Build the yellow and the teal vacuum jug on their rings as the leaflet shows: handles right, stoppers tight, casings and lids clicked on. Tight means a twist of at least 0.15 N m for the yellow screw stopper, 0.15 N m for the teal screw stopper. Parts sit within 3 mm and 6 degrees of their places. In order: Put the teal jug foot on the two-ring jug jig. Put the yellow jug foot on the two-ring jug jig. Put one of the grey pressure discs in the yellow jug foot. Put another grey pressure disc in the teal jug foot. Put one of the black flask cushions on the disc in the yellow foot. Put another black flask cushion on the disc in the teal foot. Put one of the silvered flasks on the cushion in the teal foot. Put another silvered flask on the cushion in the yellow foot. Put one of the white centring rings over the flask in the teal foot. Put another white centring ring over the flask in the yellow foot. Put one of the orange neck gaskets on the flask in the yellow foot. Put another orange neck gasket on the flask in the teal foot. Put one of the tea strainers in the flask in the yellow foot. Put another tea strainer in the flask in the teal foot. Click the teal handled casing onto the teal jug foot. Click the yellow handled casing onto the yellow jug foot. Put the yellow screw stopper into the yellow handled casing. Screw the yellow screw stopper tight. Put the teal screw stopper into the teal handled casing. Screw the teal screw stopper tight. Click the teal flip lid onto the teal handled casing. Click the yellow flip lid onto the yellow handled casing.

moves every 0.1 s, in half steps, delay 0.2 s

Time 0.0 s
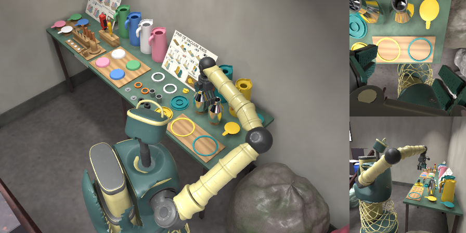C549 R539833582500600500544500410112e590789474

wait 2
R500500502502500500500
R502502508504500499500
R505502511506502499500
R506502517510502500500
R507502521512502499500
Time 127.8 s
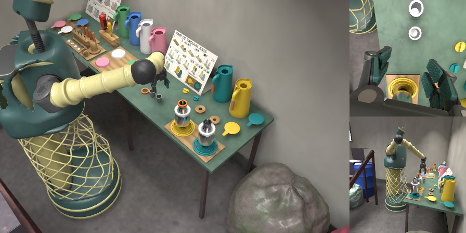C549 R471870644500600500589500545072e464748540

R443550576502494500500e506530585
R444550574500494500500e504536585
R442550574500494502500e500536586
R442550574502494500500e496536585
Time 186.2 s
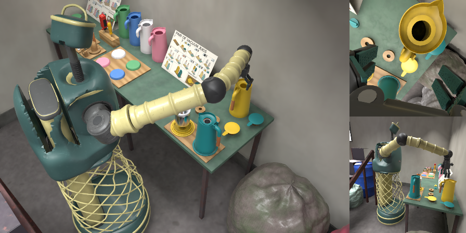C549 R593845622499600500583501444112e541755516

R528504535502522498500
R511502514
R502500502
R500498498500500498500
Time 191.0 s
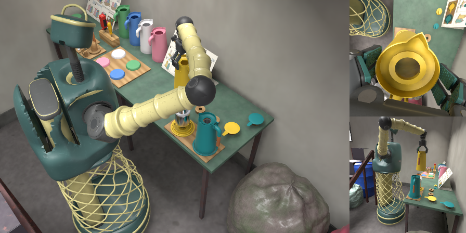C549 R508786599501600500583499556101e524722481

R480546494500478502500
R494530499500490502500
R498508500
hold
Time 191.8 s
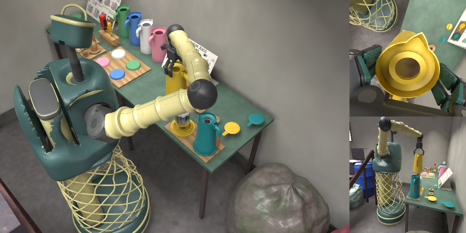C549 R500795596500600500569500573101e526725480

R523574495e523538503
R508586500e523536509
R502586502e519532514
R500590498e518532515
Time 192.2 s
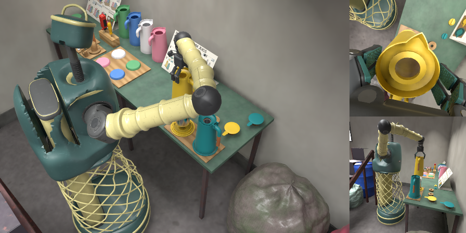C549 R508807595500600500568500573101e530732478

R499588496e518534515
R500590498e520538518
R500588500498500498500e521538520
R498588502e520538524
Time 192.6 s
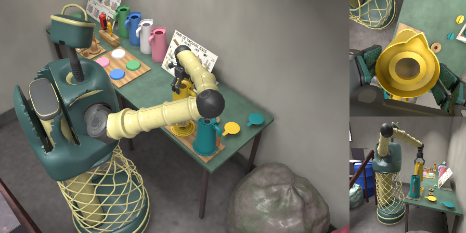C549 R508827595500600500568500573101e534739481

R498586500500500500500e519540520
R498572500
R498556498
R498530498
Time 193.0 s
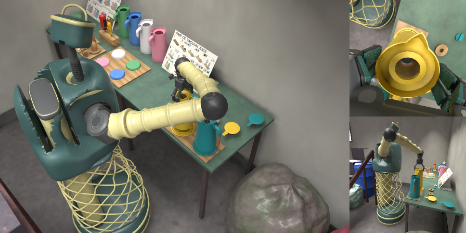C549 R508846595500600500568500573101e539748486

hold
hold
hold
hold
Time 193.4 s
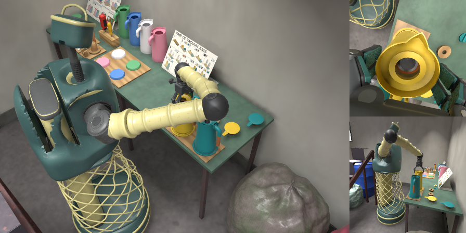C549 R508852595500600500568500573101e540751488

R499508504
R497516505
R497522503
R498522500e506516507
R500512500
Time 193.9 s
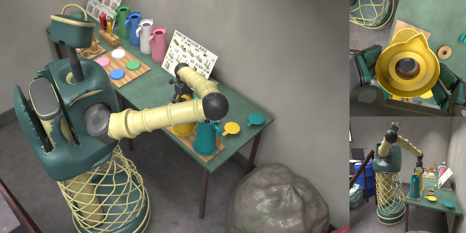C549 R508854595500600500568500573101e540751489

R500508500500498500500
hold
hold
R498512500
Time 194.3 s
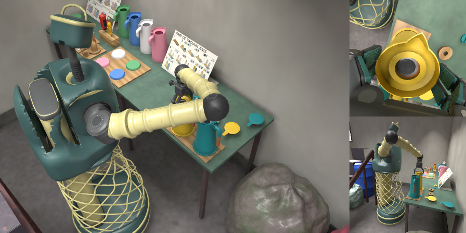C549 R508856595500600500568500573101e541753489

R498516500
R500522500
R500526500
hold
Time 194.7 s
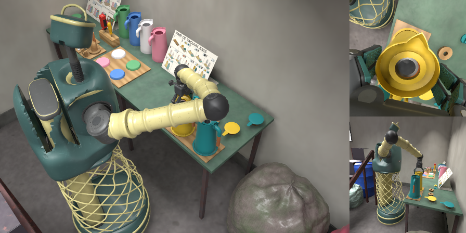C549 R507856595500600500568500573101e541753490

hold
R498512500
R498504500
R498496500
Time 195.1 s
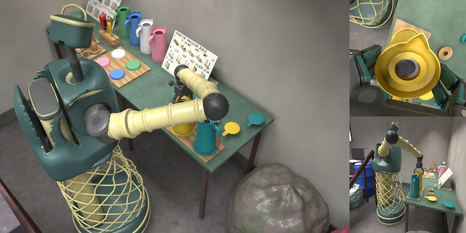C549 R508857595501600500568500574102e541753490

R498490500
hold
R498492500
hold
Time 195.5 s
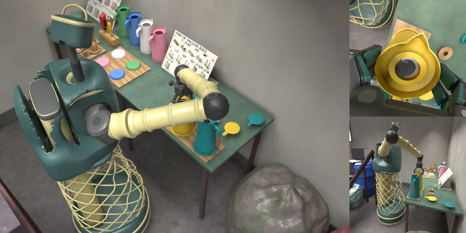C549 R508856595500600500568500574102e541752490

hold
R500500500e503508495
R500504500
R498504500
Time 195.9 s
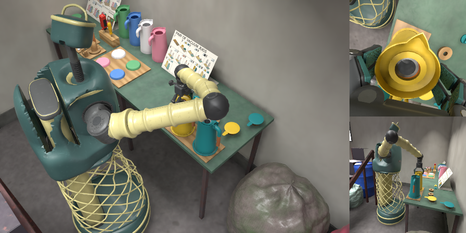C549 R508856595500600500568500574102e541752490

R498500500
hold
R498500502
R498500500500500500510
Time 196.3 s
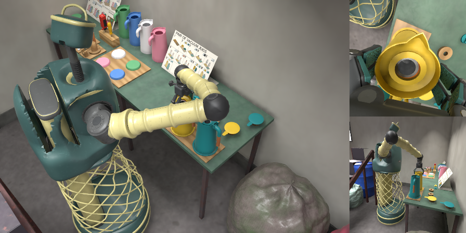C549 R508857595500600500568500574102e541753489

hold
hold
hold
R500498502
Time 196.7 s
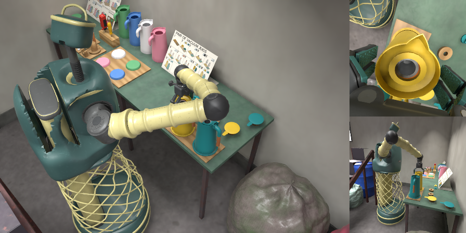C549 R507857595500600500568500574112e541753490

R498484502
R498466500
R498452500e493482485
R498446500
R500454500
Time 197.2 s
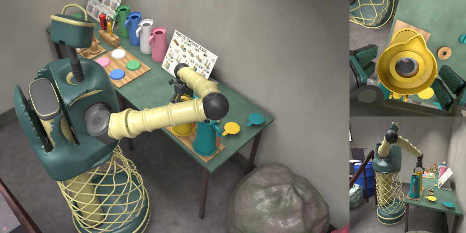C549 R508853595500600500568500574112e540751489

R500464502
R500482500
R500494500
hold
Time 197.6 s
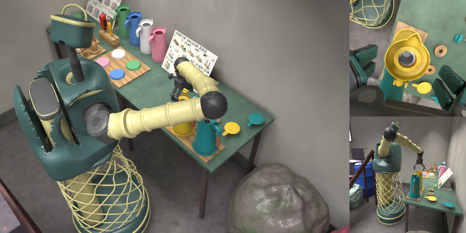C549 R507843595500600500567500574112e538747486

hold
R499472506500500500460
R500450518500500500460e493482506
R503464551500500500460e499490541
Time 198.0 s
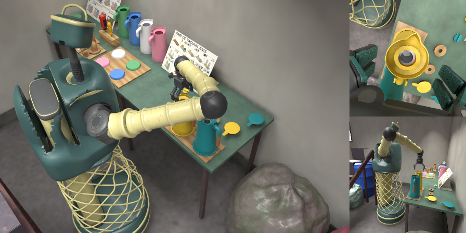C549 R508842595500600500568500574112e538746486

R507496580500498500460e505500579
R510526594498498500465e509512596
R508546594e509524598
R508554592e507530597
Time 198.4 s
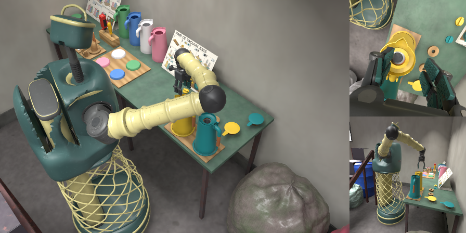C549 R508836605500600500567500574055e538744495

R507554590502498500500e504532593
R508554592e500536592
R508556594e496540593
R508556592502498498500e493542590
